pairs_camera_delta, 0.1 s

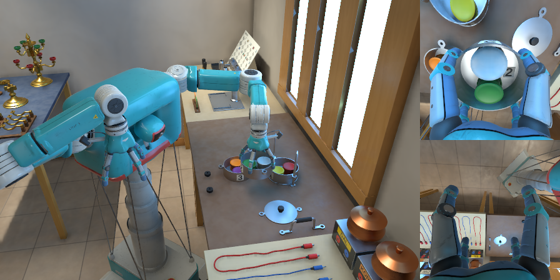R -243 81 997, 3 84 54, 56 -46 68, 126, tips 0 -73 123, 72 0 123, 0 72 123, -72 0 123. L 186 86 1381, 3 84 54, 87 24 -43, 121, tips 0 66 124, 67 0 124, 0 -69 124, -67 0 124. Base. Camera 1761, -3 -84 -54

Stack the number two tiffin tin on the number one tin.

R: position x=-1 y=+0 z=+0 | L: position x=+30 y=-42 z=+11 rotation rx=-0.1 ry=-3.4 rz=-2.1 grip=-15 thumb thumb_x=+0 thumb_y=-26 thumb_z=+3 index index_x=-40 index_y=+2 index_z=+1 middle middle_x=+0 middle_y=+38 middle_z=+4 ring ring_x=+40 ring_y=+3 ring_z=+1 | base forward=+0 left=+0 turn_left=+0.0
